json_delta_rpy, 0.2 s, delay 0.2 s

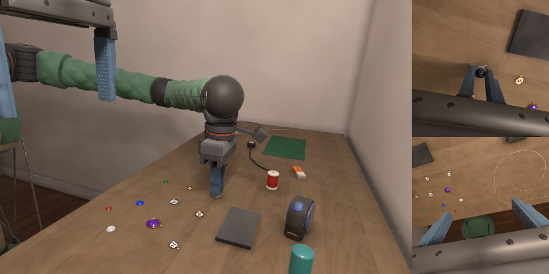R 856 -236 261, 0 0 -100, 0 -100 0, 110. L 930 71 26, 0 0 -100, 0 -100 0, 19. Camera 1090 -427 301, -35 89 -29, 93 37 4

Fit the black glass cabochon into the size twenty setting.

{"right": {"position": {"x": 0.0, "y": -0.1, "z": 0.0}}, "left": {"position": {"x": -0.2, "y": -0.1, "z": -0.3}, "grip": 0.15}}
